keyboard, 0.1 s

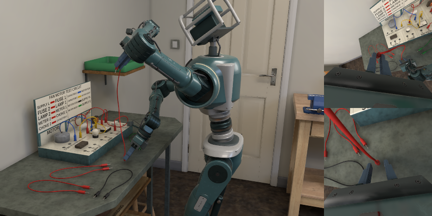R -159 664 1507, -57 81 -9, 12 19 97, 34. L -184 223 1476, -66 75 1, 62 54 56, 11. Base. Camera 701, 0 27 96, 100 -1 0

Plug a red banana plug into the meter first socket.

R> a1 w1 x34 L> x11
